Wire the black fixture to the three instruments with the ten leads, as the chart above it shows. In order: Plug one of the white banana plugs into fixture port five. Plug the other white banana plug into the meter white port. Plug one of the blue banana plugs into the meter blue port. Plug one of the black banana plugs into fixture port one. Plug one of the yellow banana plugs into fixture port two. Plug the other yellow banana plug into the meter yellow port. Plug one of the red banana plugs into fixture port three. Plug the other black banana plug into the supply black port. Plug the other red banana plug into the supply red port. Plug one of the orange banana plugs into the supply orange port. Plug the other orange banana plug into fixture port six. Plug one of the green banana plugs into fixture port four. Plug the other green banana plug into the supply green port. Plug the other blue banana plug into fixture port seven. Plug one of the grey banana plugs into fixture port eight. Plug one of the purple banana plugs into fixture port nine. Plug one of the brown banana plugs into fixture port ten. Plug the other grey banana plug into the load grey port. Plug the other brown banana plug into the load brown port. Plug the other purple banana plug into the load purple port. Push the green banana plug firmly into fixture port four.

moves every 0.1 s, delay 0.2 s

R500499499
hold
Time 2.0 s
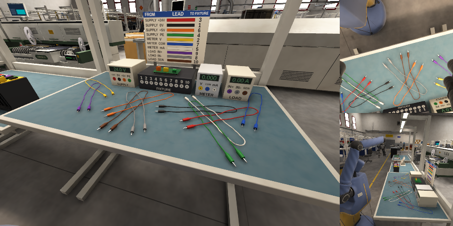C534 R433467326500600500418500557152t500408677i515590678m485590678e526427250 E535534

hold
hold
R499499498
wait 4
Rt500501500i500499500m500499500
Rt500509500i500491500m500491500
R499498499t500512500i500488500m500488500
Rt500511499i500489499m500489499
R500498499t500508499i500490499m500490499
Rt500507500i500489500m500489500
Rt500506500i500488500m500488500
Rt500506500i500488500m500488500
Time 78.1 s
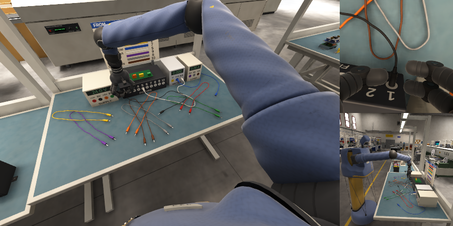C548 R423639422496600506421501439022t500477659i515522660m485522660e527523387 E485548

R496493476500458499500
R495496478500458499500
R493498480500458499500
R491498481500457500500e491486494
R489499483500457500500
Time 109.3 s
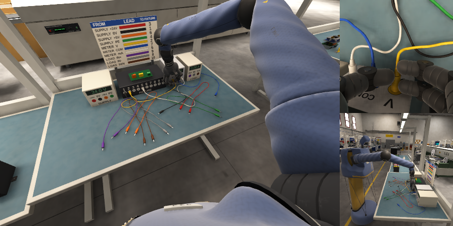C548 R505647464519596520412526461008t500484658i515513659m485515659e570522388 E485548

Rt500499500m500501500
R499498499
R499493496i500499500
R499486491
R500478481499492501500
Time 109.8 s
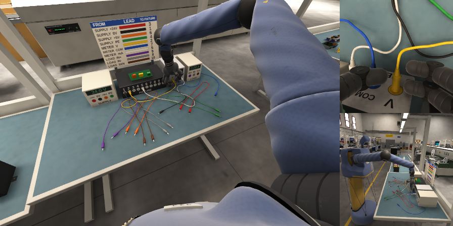C548 R505647464519596520412526461023t500477659i515522660m485522660e570522387 E485548

R502473470498481502500
R507475463497470503500
R509483460496462503500e551484483
R510491460495458502500e550489482
R509495463494457502500e545494483
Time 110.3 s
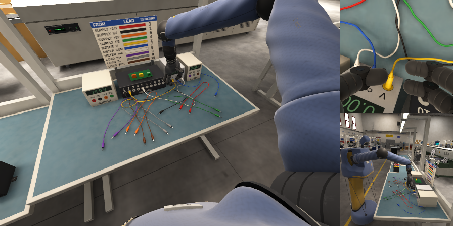C548 R507636451510597523428523434022t500477659i515521660m485521660e589512381 E485548

R509498465494456501500e539498485
R509498467494456501500e532498486
R508499467494457500500e526502489
R508499467494457499500e524512493
R508501467494457498500e519511495
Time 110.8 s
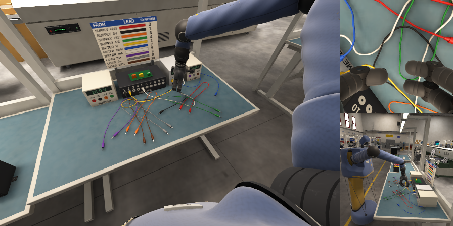C548 R511635433492599514498514401022t500477659i515521660m485521660e608509373 E485548

R508505467494457497500
R508513468495458496500e505513502
R506520470496459496500e500517506
R506528477497463497500e492514508
R502531487498470497500
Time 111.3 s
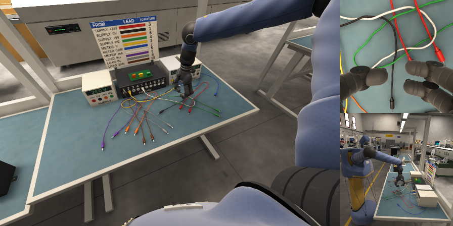C548 R516639416493600499569504428022t500477659i515521660m485521660e613514373 E485548

R501526493499481498500
R500517497500491499500
R500508498
hold
R499498499
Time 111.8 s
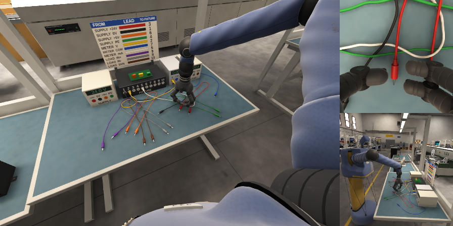C548 R517653410498600494592500460022t500477659i515521660m485521660e609518376 E485548

hold
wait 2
R499504500
R499509501499501500500
R499511500
R500510499e501515503
